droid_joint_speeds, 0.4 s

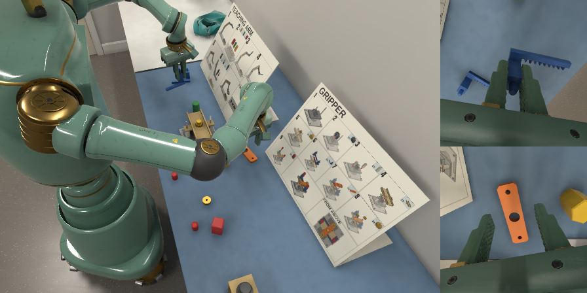R joints 81 28 -86 77 -135 100 95, 559 -163 65, -1 0 -100, -97 -24 1, 50. L joints 86 46 -87 121 112 -108 33, 416 182 128, 0 1 -100, -97 -24 0, 15. Torso joints 286. Base. Camera 260 -754 847, 20 61 -77, 95 -31 0

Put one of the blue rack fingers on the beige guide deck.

[0.00, 0.00, 0.00, 0.00, 0.00, 0.00, 0.00, 0.55, 0.39, -0.48, -0.24, -0.18, 0.19, 0.14, 1.74, 0.93, 0.000, 0.000, 0.000, 0.000]
